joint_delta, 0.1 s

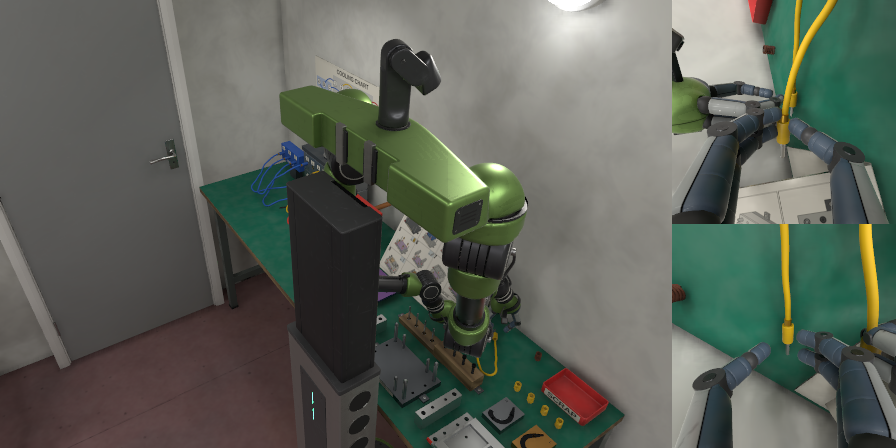R joints -33 12 71 -40 -73 -93, 522 -15 874, 4 5 -100, -72 70 0, 29, tips 0 -24 145, 12 22 147, -12 22 146. L joints -22 -18 95 4 -55 -16, 451 37 890, 73 -50 -45, -35 29 -89, 8, tips 0 13 144, 12 -11 146, -12 -13 147. Torso joints 792. Base. Camera -586 -753 2150, 44 69 -57, 84 -54 -1

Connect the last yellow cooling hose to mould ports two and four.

R489525420486479565499t500500500i500500500m500500500 L500500500501500499492t500479489i500515493m500520491
